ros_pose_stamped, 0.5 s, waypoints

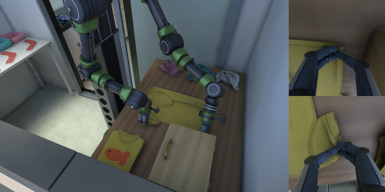R 283 -205 16, 0 -6 -100, 4 -100 6, 0, tips 0 -5 140, 12 7 143, -12 8 143. L 590 -130 16, 0 0 -100, 0 -100 0, 0, tips 0 4 139, 12 -6 142, -12 -7 142. Base. Camera 632 -733 813, -39 61 -69, 87 48 -7
right_pose: {position: {x: 0.2831, y: -0.2053, z: 0.0156}, orientation: {x: 0.999, y: 0.020, z: 0.001, w: 0.028}}
right_gripper: {position: 0.0000}
right_thumb: {thumb_x: 0.0000, thumb_y: -0.0053, thumb_z: 0.1404}
right_index: {index_x: 0.0115, index_y: 0.0071, index_z: 0.1429}
right_middle: {middle_x: -0.0115, middle_y: 0.0078, middle_z: 0.1432}
left_pose: {position: {x: 0.5904, y: -0.1297, z: 0.0160}, orientation: {x: 1.000, y: 0.000, z: -0.001, w: 0.000}}
left_gripper: {position: 0.0000}
left_thumb: {thumb_x: 0.0000, thumb_y: 0.0037, thumb_z: 0.1390}
left_index: {index_x: 0.0115, index_y: -0.0064, index_z: 0.1425}
left_middle: {middle_x: -0.0115, middle_y: -0.0070, middle_z: 0.1423}
base: {forward: 0.0000, left: 0.0000, turn_left: 0.000}

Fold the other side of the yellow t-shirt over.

right_pose: {position: {x: 0.2827, y: -0.1950, z: 0.0153}, orientation: {x: 0.999, y: 0.020, z: 0.001, w: 0.028}}
right_thumb: {thumb_x: 0.0000, thumb_y: 0.0091, thumb_z: 0.1339}
right_index: {index_x: 0.0115, index_y: -0.0045, index_z: 0.1382}
right_middle: {middle_x: -0.0115, middle_y: -0.0054, middle_z: 0.1385}
left_pose: {position: {x: 0.5904, y: -0.1214, z: 0.0156}, orientation: {x: 1.000, y: 0.000, z: -0.001, w: 0.000}}
left_thumb: {thumb_x: 0.0000, thumb_y: -0.0085, thumb_z: 0.1340}
left_index: {index_x: 0.0115, index_y: 0.0059, index_z: 0.1382}
left_middle: {middle_x: -0.0115, middle_y: 0.0057, middle_z: 0.1382}
